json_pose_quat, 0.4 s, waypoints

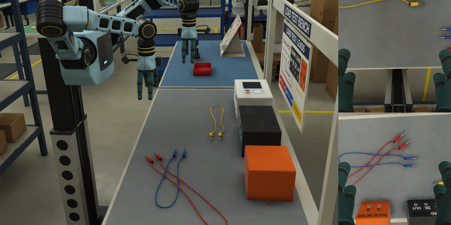R 365 -303 314, 0 0 -100, 0 100 0, 112, tips 19 -66 131, 19 66 131, -19 66 131, -19 -66 131. L 484 33 351, 0 0 -100, 0 -100 0, 112, tips 19 66 131, 19 -66 131, -19 -66 131, -19 66 131. Base. Camera 642 -1559 776, -15 91 -40, 99 14 -4
{"right": {"position": [0.365, -0.303, 0.314], "rotation": [0.001, 0.000, -1.000, -0.001], "gripper": 0.112, "thumb": [0.019, -0.066, 0.131], "index": [0.019, 0.066, 0.131], "middle": [-0.019, 0.066, 0.131], "ring": [-0.019, -0.066, 0.131]}, "left": {"position": [0.484, 0.033, 0.351], "rotation": [0.000, -1.000, 0.000, 0.001], "gripper": 0.112, "thumb": [0.019, 0.066, 0.131], "index": [0.019, -0.066, 0.131], "middle": [-0.019, -0.066, 0.131], "ring": [-0.019, 0.066, 0.131]}, "base": [0.000, 0.000, 0.000]}

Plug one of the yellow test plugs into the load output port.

{"right": {"position": [0.365, -0.304, 0.314], "rotation": [0.000, 0.000, -1.000, -0.001]}, "base": [0.068, -0.097, 0.110]}
